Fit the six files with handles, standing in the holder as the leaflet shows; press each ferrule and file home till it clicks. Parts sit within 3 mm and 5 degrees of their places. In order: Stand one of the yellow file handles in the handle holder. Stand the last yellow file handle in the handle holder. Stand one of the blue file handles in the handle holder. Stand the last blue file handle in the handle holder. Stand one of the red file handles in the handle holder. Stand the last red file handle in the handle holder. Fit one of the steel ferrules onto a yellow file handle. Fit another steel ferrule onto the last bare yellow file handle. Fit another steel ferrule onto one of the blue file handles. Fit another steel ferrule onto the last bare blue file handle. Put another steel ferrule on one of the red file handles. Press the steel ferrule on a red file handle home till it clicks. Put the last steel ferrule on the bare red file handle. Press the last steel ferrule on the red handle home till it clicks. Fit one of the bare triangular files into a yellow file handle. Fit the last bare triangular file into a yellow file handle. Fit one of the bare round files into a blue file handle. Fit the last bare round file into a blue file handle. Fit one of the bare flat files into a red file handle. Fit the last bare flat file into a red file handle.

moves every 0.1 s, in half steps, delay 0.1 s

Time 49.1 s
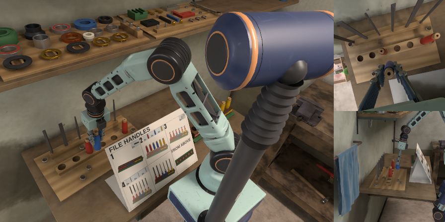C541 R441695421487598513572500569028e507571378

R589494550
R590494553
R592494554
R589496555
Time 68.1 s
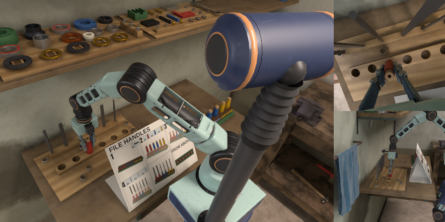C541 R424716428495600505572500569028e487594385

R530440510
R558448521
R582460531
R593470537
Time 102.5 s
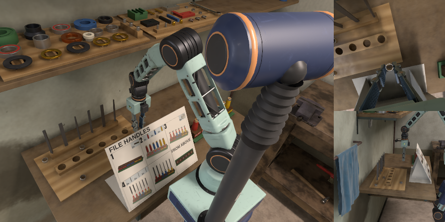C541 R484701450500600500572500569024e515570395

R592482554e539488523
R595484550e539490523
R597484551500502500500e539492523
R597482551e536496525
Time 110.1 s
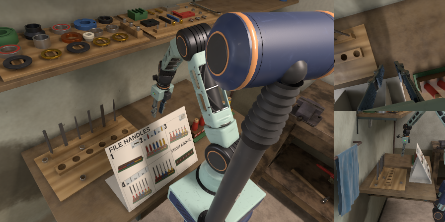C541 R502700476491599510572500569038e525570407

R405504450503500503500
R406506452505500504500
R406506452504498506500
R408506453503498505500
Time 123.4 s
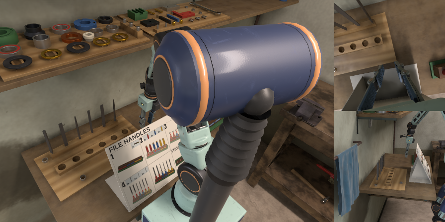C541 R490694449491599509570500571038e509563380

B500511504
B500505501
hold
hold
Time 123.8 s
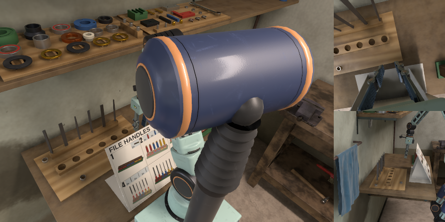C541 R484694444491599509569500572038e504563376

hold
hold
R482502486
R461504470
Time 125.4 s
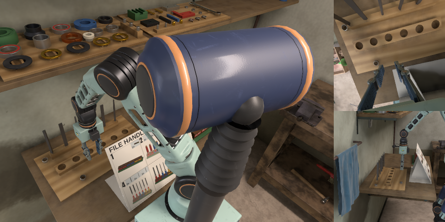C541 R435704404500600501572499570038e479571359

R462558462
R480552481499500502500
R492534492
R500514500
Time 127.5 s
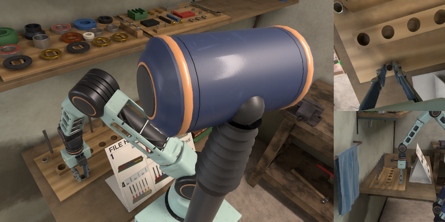C541 R425728394500600500572500569024e464586360

R503456508
R513434521
R524422534e542458494
R539422547
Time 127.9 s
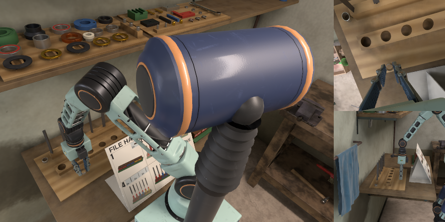C541 R427717397500600500572500570024e468581359

R549430554
R558440562
R564452564
R568462566
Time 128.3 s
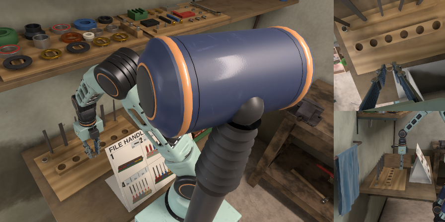C541 R439702410499600500572500570024e480572361

R574470566
R578480566
R578484566
R578488566500502500500
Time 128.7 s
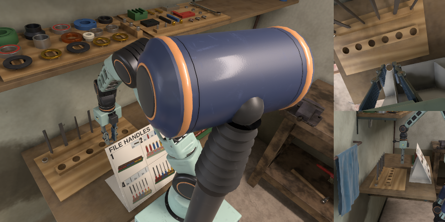C541 R455696424500600500572500570024e488568367

R579490564e518500529
R579494564
R582494563501500498500
R584496562
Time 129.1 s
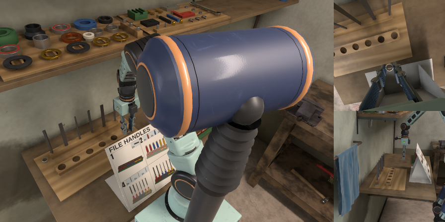C541 R473694439499600500572501569024e494567374

R584496562
R582498561
R585498560
R586498559
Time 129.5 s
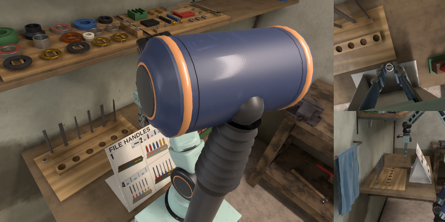C541 R492693453500600500572500569024e499568383

R585498556
R587496555
R588496553
R591494552e527518538
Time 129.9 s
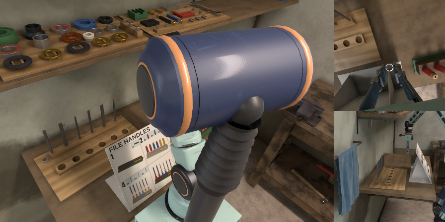C541 R511692465500600500572500569024e506571392

R592492548500502500500e528520536
R592488544
R594486540
R596486535
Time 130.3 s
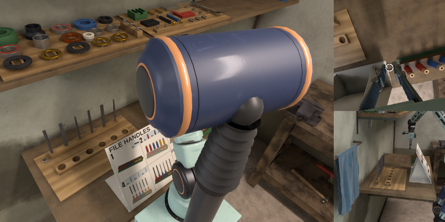C541 R532690476500600499573501568024e513576401

R598484531
R597484527
R598486520
R590498513
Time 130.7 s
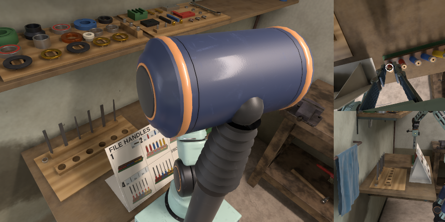C541 R554687483500600499573501568024e524580408

R579512508
R553530503
R528540501
R508528501
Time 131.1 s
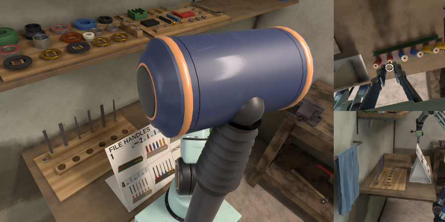C541 R569691484500600499573501568024e532584412

R500512500
hold
hold
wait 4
R497506501
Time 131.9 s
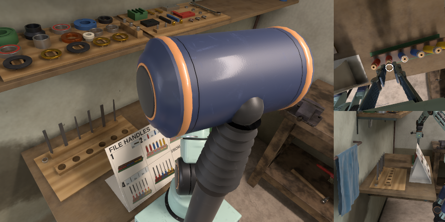C541 R569694484500600500573500568024e533585413

R495514502
R495520502
R497520501e492508508
R500518500
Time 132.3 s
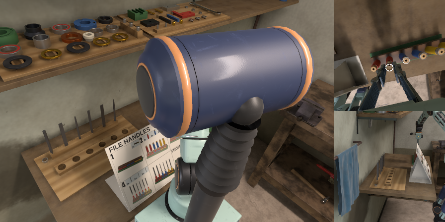C541 R568697484500600500573500568024e533587414

R500516500
R500516500
R500516500
R500522500
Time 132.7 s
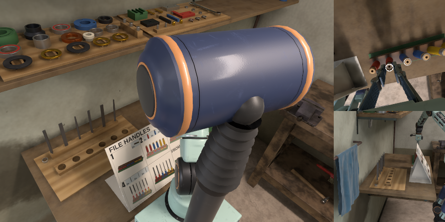C541 R568701484500600500573500568024e532588416

R500526500
R498524499
R498528499
hold
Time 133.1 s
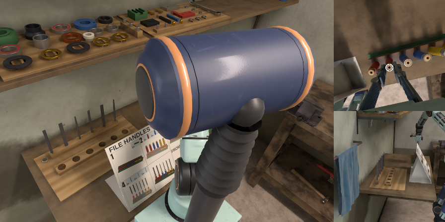C541 R568702485501600501573499569024e532589417

hold
R499510497
R499498497
R500492500
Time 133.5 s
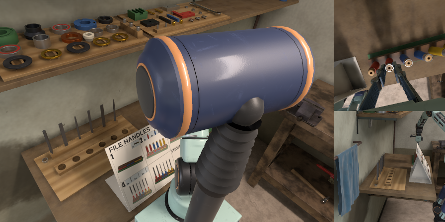C541 R568703484500600500573500568024e532589417

R500486500
R500488500
R500494500
hold
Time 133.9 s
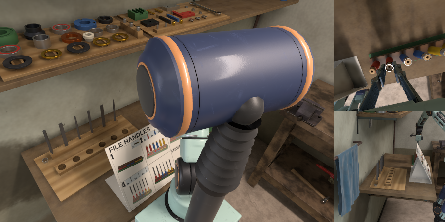C541 R568701484500600500573500568024e532588416

hold
R500486500
R500474500
R500476500
R500486500
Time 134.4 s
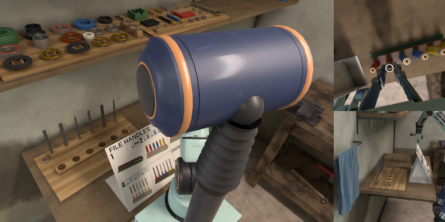C541 R568698484500600500573500568024e532587415

hold
hold
hold
hold
hold
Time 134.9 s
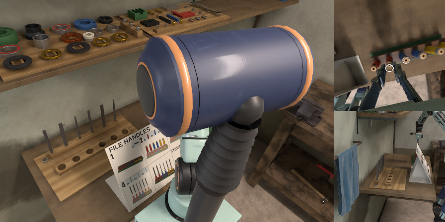C541 R568696484500600500573500568024e532586414

hold
R499512502
R499522502
R500522500
R498516499
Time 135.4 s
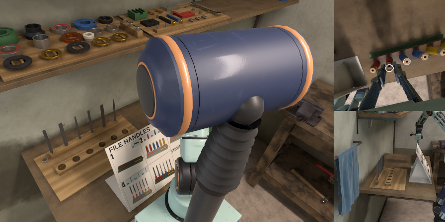C541 R568699485500600500573500568024e532587415

R500514500
R500514500
R500512500
R500508500
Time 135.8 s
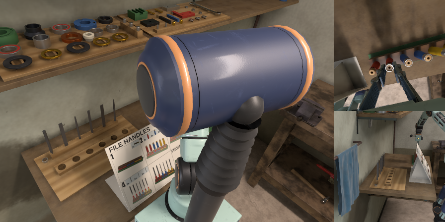C541 R568702484500600500573500568024e533589416

hold
R502502501
hold
hold
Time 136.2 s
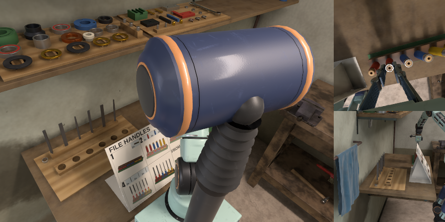C541 R568703485500600500573500568024e533589417

R501502498500500500514
hold
hold
hold
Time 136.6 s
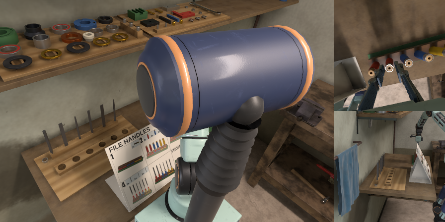C541 R568703484500600500573500568038e533589417

R500496500
R500478500
R501462498500500500475
R501472498
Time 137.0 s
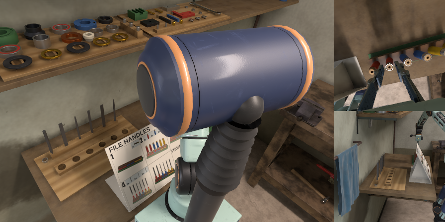C541 R568700484500600500573500568038e533588416

R500494500
R499506502
R500508500
R500508500
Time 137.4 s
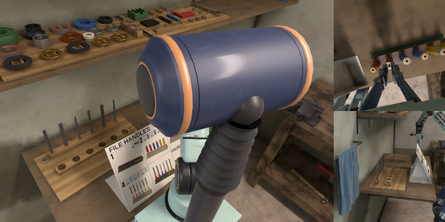C541 R568698484500600500573500568013e533587415

R500508500
R500512500
R500518500
R500522500
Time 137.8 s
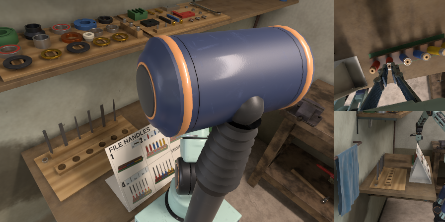C541 R568700484500600500573500568013e533588416

R500532500e495516511
R501536498
R499538497
hold
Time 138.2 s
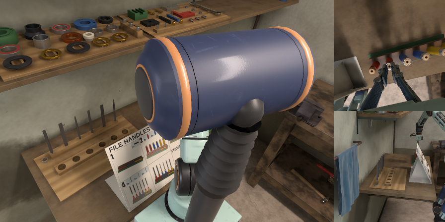C541 R568700484500600501573499568013e532589416

R498534499
R498522499
R499508497498500499525
R499498497
R500490500500500500500
